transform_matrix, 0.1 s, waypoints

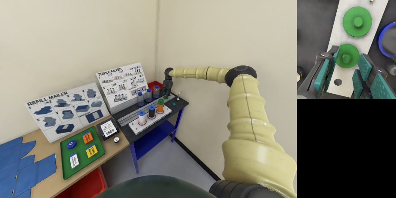R 870 -433 868, 0 0 -100, 93 36 0, 34. Base. Head -16 39. Camera 133 -25 1465, 75 -22 -63, -28 -96 0
matrix: -0.365 0.931 0.004 0.870 0.931 0.365 0.002 -0.433 0.000 0.004 -1.000 0.868; gripper: 0.034
base: 0.000 0.000 0.000
head: -0.286 0.679

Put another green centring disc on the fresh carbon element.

matrix: -0.374 0.927 0.000 0.870 0.927 0.374 0.004 -0.433 0.004 0.001 -1.000 0.849
head: -0.279 0.680
